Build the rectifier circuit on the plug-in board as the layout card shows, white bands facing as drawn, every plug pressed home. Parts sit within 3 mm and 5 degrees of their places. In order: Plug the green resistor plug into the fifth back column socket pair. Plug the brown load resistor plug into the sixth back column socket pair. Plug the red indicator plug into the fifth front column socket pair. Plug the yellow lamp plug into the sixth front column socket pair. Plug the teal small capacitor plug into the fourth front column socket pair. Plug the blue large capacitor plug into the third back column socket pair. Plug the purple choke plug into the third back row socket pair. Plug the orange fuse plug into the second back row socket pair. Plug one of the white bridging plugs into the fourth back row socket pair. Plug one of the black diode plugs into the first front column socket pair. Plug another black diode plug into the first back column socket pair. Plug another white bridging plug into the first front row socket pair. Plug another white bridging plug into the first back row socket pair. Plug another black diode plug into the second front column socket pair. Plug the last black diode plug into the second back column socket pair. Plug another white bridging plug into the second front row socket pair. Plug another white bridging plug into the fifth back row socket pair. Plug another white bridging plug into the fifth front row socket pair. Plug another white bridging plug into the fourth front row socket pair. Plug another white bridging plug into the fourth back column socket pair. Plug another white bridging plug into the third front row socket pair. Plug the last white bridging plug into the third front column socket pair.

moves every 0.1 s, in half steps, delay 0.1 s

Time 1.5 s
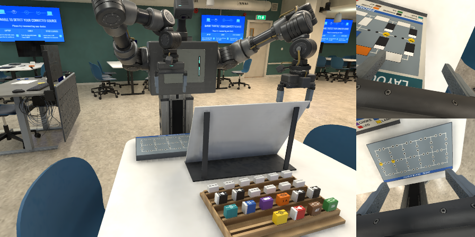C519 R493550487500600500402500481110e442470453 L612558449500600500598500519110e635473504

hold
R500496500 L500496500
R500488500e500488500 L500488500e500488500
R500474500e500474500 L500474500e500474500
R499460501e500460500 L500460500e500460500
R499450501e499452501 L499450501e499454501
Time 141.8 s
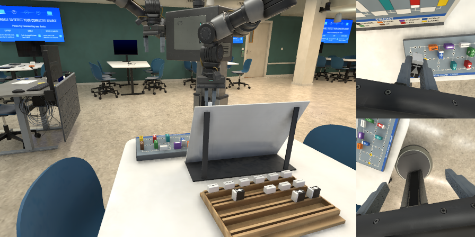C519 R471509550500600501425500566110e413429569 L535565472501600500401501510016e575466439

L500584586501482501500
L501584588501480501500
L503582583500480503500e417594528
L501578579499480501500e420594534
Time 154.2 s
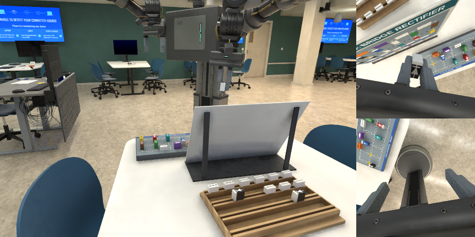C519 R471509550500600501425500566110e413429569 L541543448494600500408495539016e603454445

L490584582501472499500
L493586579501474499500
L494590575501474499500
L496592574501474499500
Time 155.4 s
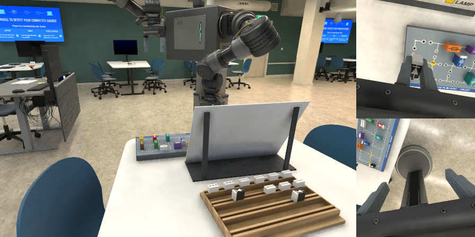C519 R471509550500600501425500566110e413429569 L539594487500600500401500488016e569494441

L500522511500488500500
hold
L500500500
hold
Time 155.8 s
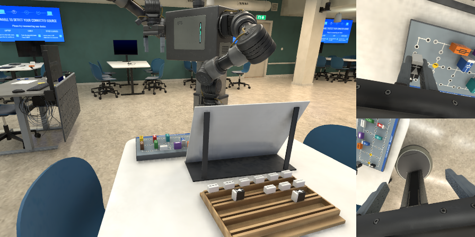C519 R470509550500600501425500566110e413429569 L539598489500600500402500481016e567500442

hold
L499516499
L500536497
L501550496
L501554496
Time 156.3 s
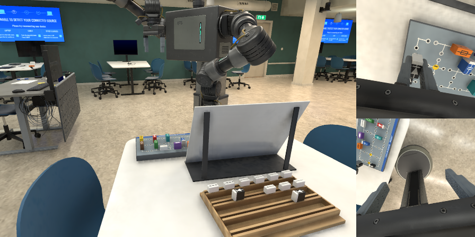C519 R470509550500600501425500566110e413429569 L539601489500600500402500481016e568502443

L501548499
L499536501
L500526500
L500520500e496510504
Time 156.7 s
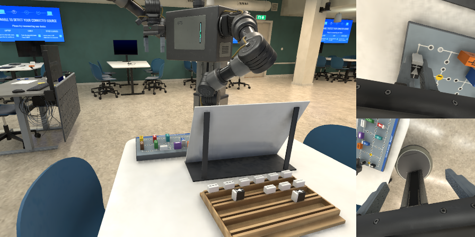C519 R471509550500600501425500566110e413429569 L539611488500600500402500481016e570509445

L500514500
L500512500
L500514500
L500512500
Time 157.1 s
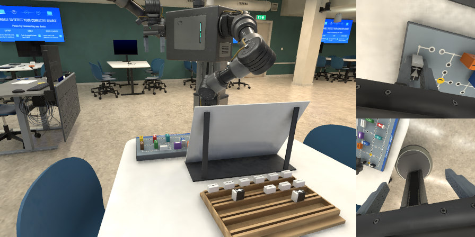C519 R471509550500600500425500566110e413429569 L539613488500600500402500481016e570509445

L500502500
L500492500
L500490500
hold
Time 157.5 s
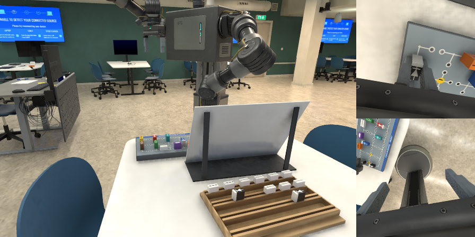C519 R470509550500600501425500566110e413429569 L539613488500600500402500481016e570509445

hold
hold
hold
L500496500
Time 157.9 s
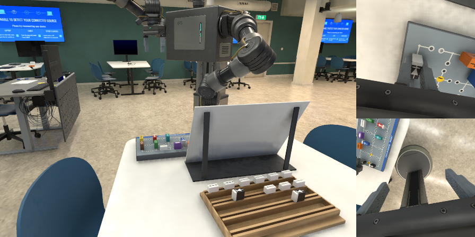C519 R471509550500600500425500566110e413429570 L539612488500600500402500481016e569509445

hold
L500496500
hold
hold
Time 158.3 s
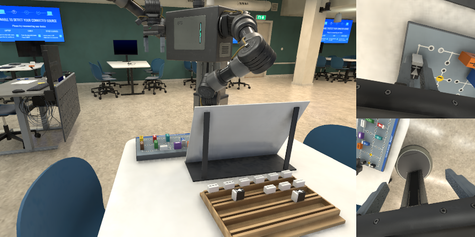C519 R471509550500600501425500566110e413429570 L539611488500600500402500481016e569508445

hold
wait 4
L501478501
L501458501
L500446500
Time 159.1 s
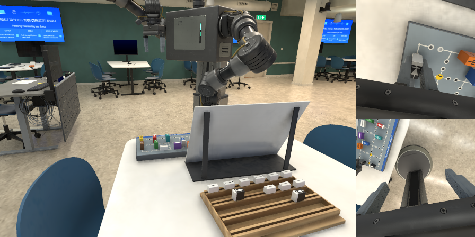C519 R471509550500600501425500566110e413429569 L539609488500600500402500481016e570508444

L500450500
L500468500
hold
L500500500
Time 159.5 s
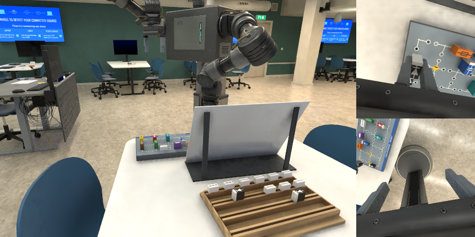C519 R470509550500600501425500566110e413429569 L539600488500600500402500481016e569502442

hold
hold
L499524499500502500500
L500548497
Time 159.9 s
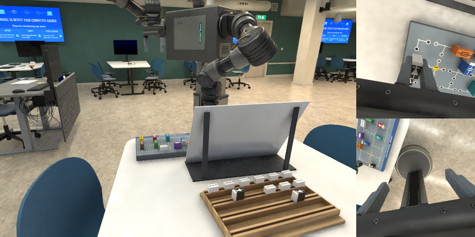C519 R471509550500600501425500566110e413429569 L539601488500600500402500481016e569502442

L501558499e506536511
L501550499
L501536499
L500524497
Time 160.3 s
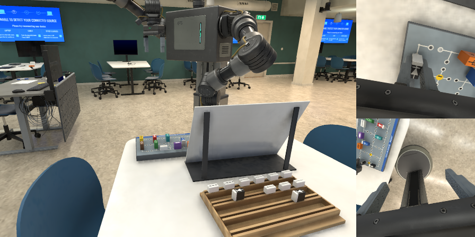C519 R471509550500600501425500566110e413429570 L539611488500600501402500482016e570508444

L500516497
L500518497
hold
L501516499
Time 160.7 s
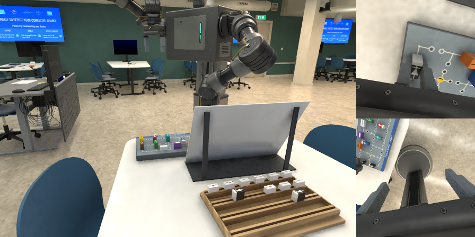C519 R471509550500600500425500566110e413429569 L539612488500600500402500482016e570509445

L501506499
L501498499
L501494499
hold
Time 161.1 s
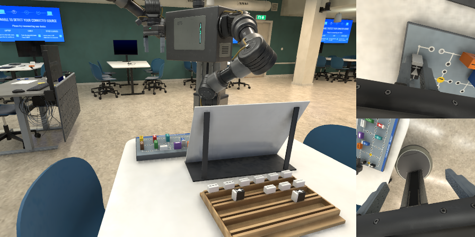C519 R470509550500600501425500566110e413429569 L539612488500600500402500482016e570509445

hold
hold
hold
L501494499499500499520
hold
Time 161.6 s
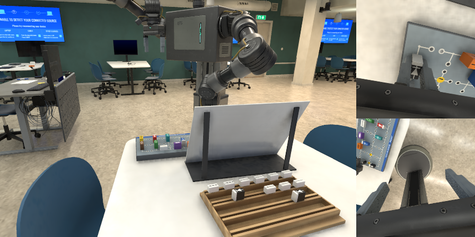C519 R470509550500600501425500566110e413429570 L539612488500600500402500482016e570509445

hold
hold
L499486499
L500460497500502500500
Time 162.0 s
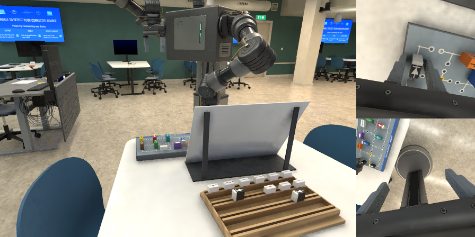C519 R471509550500600501425500566110e413429570 L539612488500600500402500482036e570509445

L500430489500506500500
L501406476501512501500e512418476
L502396460501514501500e525404477
L505394452501514499500
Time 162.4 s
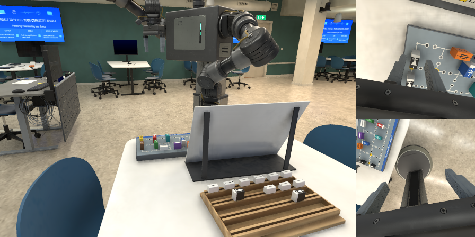C519 R470509550500600501425500566110e413429569 L539599486500600500401500486036e571499442

L508396446501514499500
L508398440501514499500
L509400436501514499500
L509402433501514499500
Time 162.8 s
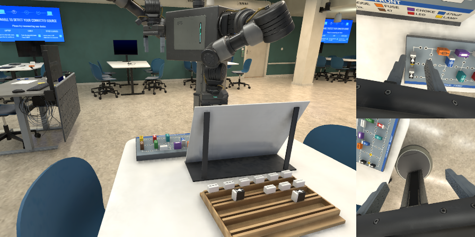C519 R470509550500600501425500566110e413429569 L540576474500600501400500497036e584476439

L512406431501514499500
L513410426500514500500e565436516
L514412422500514500500e564442517
L516416418500516500500e553442520
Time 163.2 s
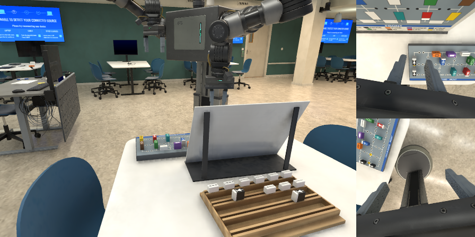C519 R471509550500600501425500566110e413429570 L543557459500600501400500507036e597464442

L518422415501516499500e543448519
L523428408500516500500e534458519
L528438405499518499500e529464517
L534448402499520499500e521466515
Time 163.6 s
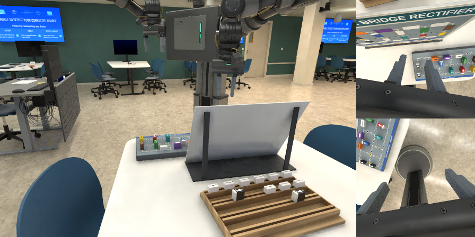C519 R471509550500600500425500566110e413429569 L546544444500600502401499516036e604456445

L541462398499522499500e511474511
L546480395497524500500e513490507
L555504400497528500500e511506503
L562524404497530500500
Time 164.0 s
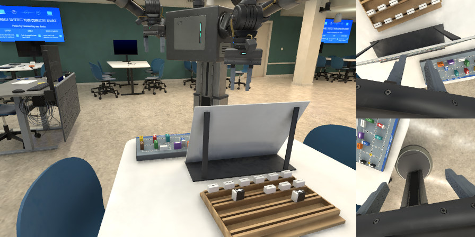C519 R471509550500600500425500566110e413429569 L553536424500600502405499531036e607452447

L568546418496532499500
L571564430496532499500
L571578444497534500500
L570586456497534500500e520558497
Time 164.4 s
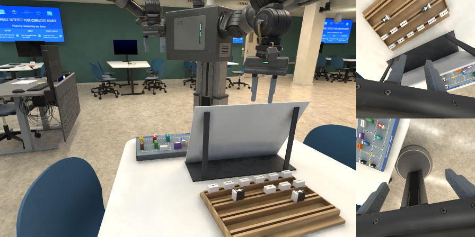C519 R471509550500600501425500566110e413429570 L566543407500600500414500550036e609456447

L569594469497534500500e525566500
L568598479497534500500e525568502
L566600486497536500500e526566505
L565600493497538500500e520560508
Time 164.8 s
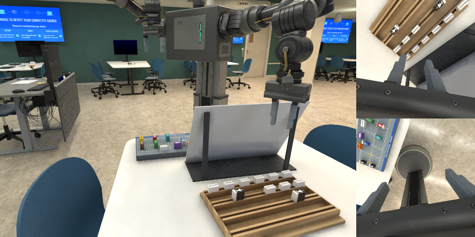C519 R471509550500600500425500566110e413429569 L580561400499600500428499569036e613468446

L562602499499538499500e513556504
L561602503500540500500e507552504
L557602508500540500500
L550598509499538499500
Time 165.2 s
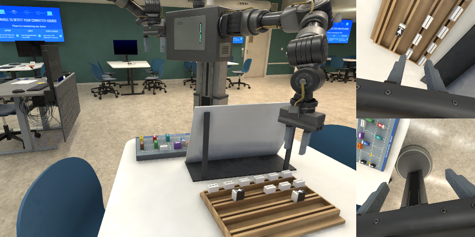C519 R471509550500600500425500566110e413429570 L592581399499600500448500586036e615479447

L537586511499532499500e494550500
L523570508499526499500
L510546504500518500500
L503522503
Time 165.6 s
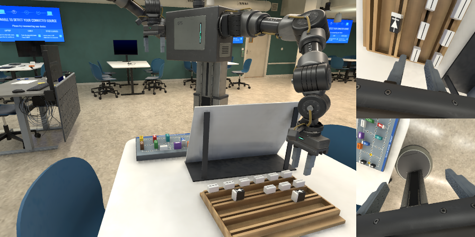C519 R471509550500600501425500566110e413429570 L601600401500600500471500596036e613490447

hold
hold
hold
hold
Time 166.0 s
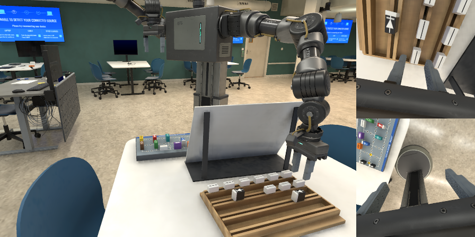C519 R470509550500600501425500566110e413429570 L601601401500600500473500596036e613490447

L500520500
L501538501
L501548501
L500542500
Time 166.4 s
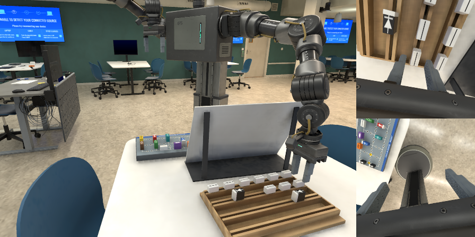C519 R471509550500600501425500566110e413429570 L601605401500600500473500596036e611493447

L500526500
hold
hold
L499498501500500500464
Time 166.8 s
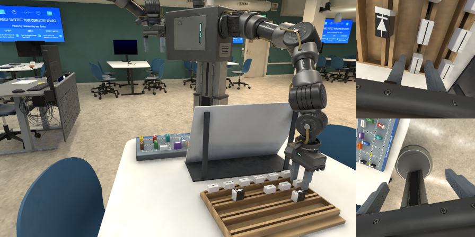C519 R471509550500600501425500566110e413429570 L601610401500600500473500596036e608497447

hold
hold
hold
hold
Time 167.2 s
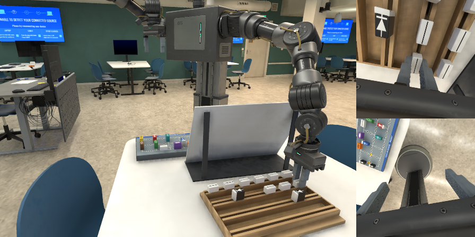C519 R471509550500600501425500566110e413429570 L601610401500600500473500596016e608497447

hold
L500472500
L499440499
L491408497499500501500
L482392499
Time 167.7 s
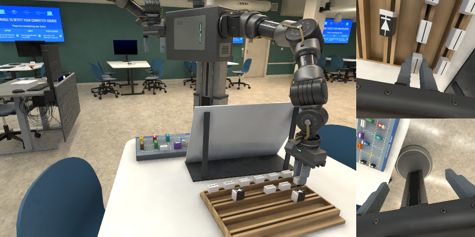C519 R471509550500600501425500566110e413429570 L601605401500600500473500596016e611493447

L469386498
L456386494500500503500
L445388491
L440392492501502501500
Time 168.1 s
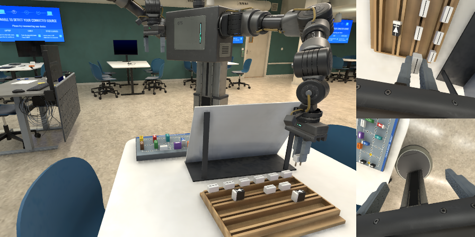C519 R471509550500600501425500566110e413429570 L594581400498600499473501596016e619479449

L433396494501504501500
L429400498501504501500
L424404501500504503500e472452489
L419408506501506501500e464446488
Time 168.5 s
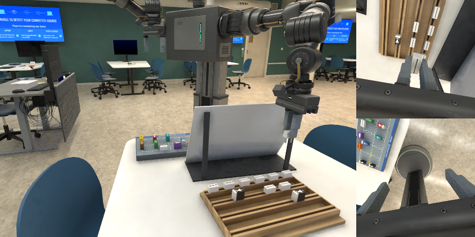C519 R471509550500600501425500566110e413429570 L581560399497600499475500597016e615471447

L417412511501508501500e459444488
L414414520503508500500e456440491
L414420531503510500500e455442492
L413426541501512499500e452440495
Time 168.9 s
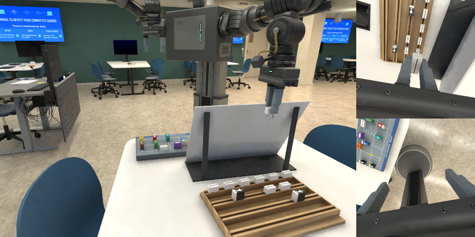C519 R471509550500600501425500566110e413429569 L567545401496600499479500598016e609463446

L413440558501514499500e458448498
L415454571503514497500e459446502
L425474586503512497500e465458502
L432492596503512497500
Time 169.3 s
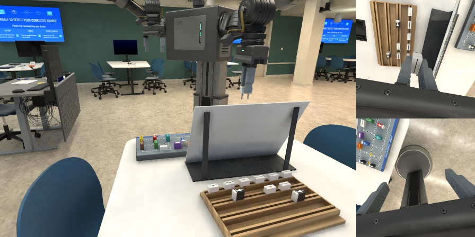C519 R471509550500600501425500566110e413429569 L550533412497600500488499599016e601452445

L445512606503510497500
L454526608503510497500
L464540609503506497500
L468548608503504497500
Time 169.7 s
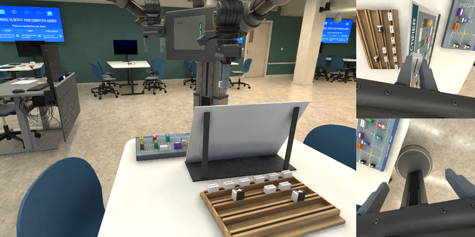C519 R470509550500600501425500566110e413429569 L538533432500600501495499600016e595449445

L473556605501502499500e457514489
L478562604501502499500
L482566602
L485568599500498500500
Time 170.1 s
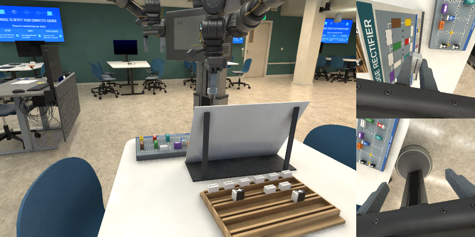C519 R471509550500600501425500566110e413429569 L533544452502600501497499600016e586451443

L487572596500496500500
L487574594500496500500
L487576594500496500500
L490578591500494500500
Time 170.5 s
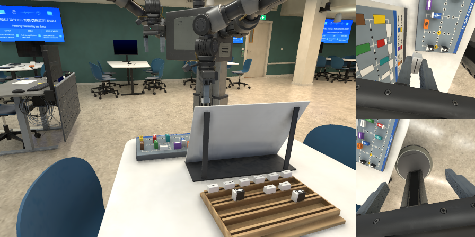C519 R471509550500600501425500566110e413429569 L530558472503600501495499600016e571460440

L492580589499492501500
L492582589500492503500
L491584586500492503500
L491584584500490503500
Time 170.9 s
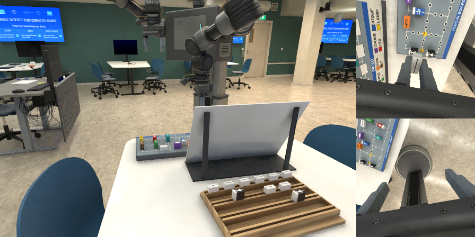C519 R470509550500600501425500566110e413429569 L528574490502600501491499600016e551476442

L494584578497490503500
L495578571497492503500
L494566555499492501500
L496550538500494503500
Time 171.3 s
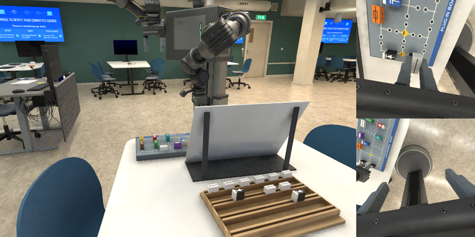C519 R470509550500600501425500566110e413429569 L527591506501600500484500599016e535497450

L499530521
hold
hold
hold
